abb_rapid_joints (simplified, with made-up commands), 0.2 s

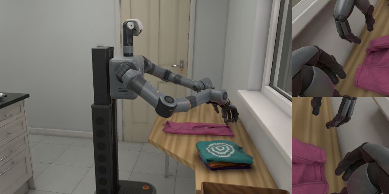R joints 50 37 -51 88 56 -51 -6, 677 -46 82, 19 -2 -98, 56 82 9, 34, tips 17 22 124, 26 72 125, 6 72 125, -15 72 121. L joints 42 54 -53 102 51 -39 15, 652 115 92, 21 -10 -97, -73 65 -22, 32, tips 16 -23 124, 26 -71 125, 6 -71 125, -15 -71 121. Torso joints 639. Base. Camera 377 -1522 614, -14 96 -26, 99 14 0
T_ROB_R: MoveAbsJ [49.5,37.2,-50.6,88.2,55.7,-51.1,-6.1], v10, fine, tool0;
T_ROB_R: g_MoveTo 33.6;
T_ROB_R: Set_thumb [16.6,21.8,123.6];
T_ROB_R: Set_index [25.8,72.0,124.9];
T_ROB_R: Set_middle [5.6,71.9,124.8];
T_ROB_R: Set_ring [-14.9,72.3,120.8];
T_ROB_L: MoveAbsJ [42.4,54.5,-52.7,102.4,51.3,-39.0,15.0], v10, fine, tool0;
T_ROB_L: g_MoveTo 31.7;
T_ROB_L: Set_thumb [16.4,-22.9,123.7];
T_ROB_L: Set_index [25.7,-71.0,124.8];
T_ROB_L: Set_middle [5.6,-71.0,124.9];
T_ROB_L: Set_ring [-14.8,-71.3,121.0];
Set_torso [639.0];
Set_base [0.0,0.0,0.0];

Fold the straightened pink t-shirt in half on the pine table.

T_ROB_R: MoveAbsJ [48.0,37.7,-49.7,89.8,51.4,-52.1,1.1], v50, fine, tool0;
T_ROB_R: g_MoveTo 34.6;
T_ROB_R: Set_thumb [16.7,21.3,123.6];
T_ROB_R: Set_index [25.7,71.8,124.9];
T_ROB_R: Set_middle [5.6,72.8,124.8];
T_ROB_R: Set_ring [-14.8,72.1,120.8];
T_ROB_L: MoveAbsJ [42.8,52.0,-52.4,101.1,47.7,-42.0,20.0], v50, fine, tool0;
T_ROB_L: g_MoveTo 34.7;
T_ROB_L: Set_thumb [16.4,-21.2,123.8];
T_ROB_L: Set_index [25.7,-72.6,124.8];
T_ROB_L: Set_middle [5.6,-72.6,124.9];
T_ROB_L: Set_ring [-14.7,-72.8,121.0];
